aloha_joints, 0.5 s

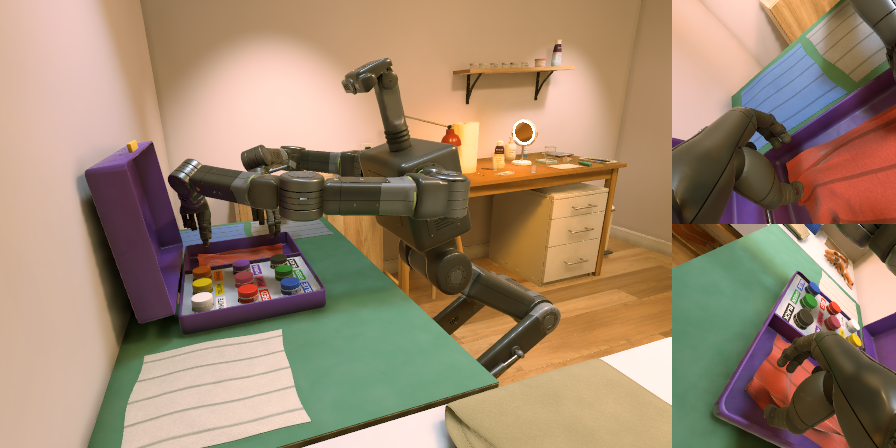R joints 107 56 -82 116 114 -65 -31, 435 -125 74, 0 2 -100, 1 100 2, 50, tips 15 14 124, 24 79 125, 7 79 125, -10 40 66, -21 39 59. L joints 110 -4 -88 41 119 -69 -49, 621 -128 73, 0 -1 -100, 0 100 -1, 50, tips 15 -14 124, 24 -79 125, 6 -80 125, -10 -40 66, -22 -39 59. Torso joints 129. Base. Camera 588 983 440, -28 -91 -31, -95 31 -4
[1.912, -0.072, -1.527, 0.709, 2.083, -1.200, -0.861, 0.52, 0.015, -0.014, 0.124, 0.024, -0.079, 0.125, 0.006, -0.080, 0.125, -0.010, -0.040, 0.066, -0.022, -0.039, 0.059, 1.861, 0.972, -1.423, 2.027, 1.991, -1.137, -0.544, 0.52, 0.015, 0.014, 0.124, 0.024, 0.079, 0.125, 0.007, 0.079, 0.125, -0.010, 0.040, 0.066, -0.021, 0.039, 0.059, 0.129, 0.000, 0.000, 0.000]

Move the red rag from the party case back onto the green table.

[1.996, -0.029, -1.527, 0.756, 2.130, -1.249, -0.820, 0.52, 0.015, -0.014, 0.124, 0.024, -0.079, 0.125, 0.006, -0.080, 0.125, -0.010, -0.040, 0.065, -0.021, -0.039, 0.058, 1.943, 0.925, -1.365, 2.014, 2.047, -1.206, -0.458, 0.52, 0.015, 0.014, 0.124, 0.024, 0.079, 0.125, 0.007, 0.080, 0.125, -0.010, 0.040, 0.066, -0.021, 0.039, 0.059, 0.129, 0.000, 0.000, 0.000]
